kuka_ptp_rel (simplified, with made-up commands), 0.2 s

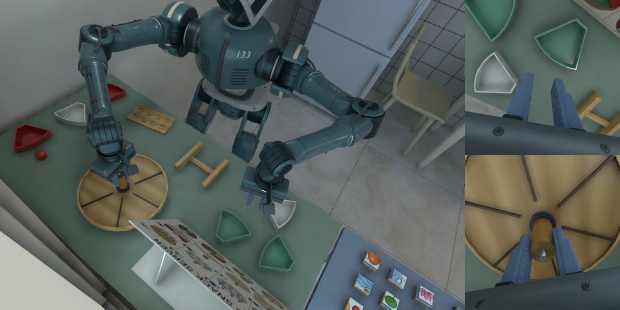R joints 103 18 -110 66 108 -81 -41, 571 -116 116, 0 0 -100, 100 -9 0, 26. L joints 113 49 -107 90 -75 91 -135, 500 278 180, 1 -1 -100, 11 -99 1, 24. Torso joints 324. Base. Camera 896 265 870, -59 -12 -79, -38 91 14

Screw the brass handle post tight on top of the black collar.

R: PTP_REL {A1 1.05, A2 -0.23, A3 -1.93, A4 0.10, A5 1.59, A6 1.04, A7 22.33}
R: GRIP(0.5)
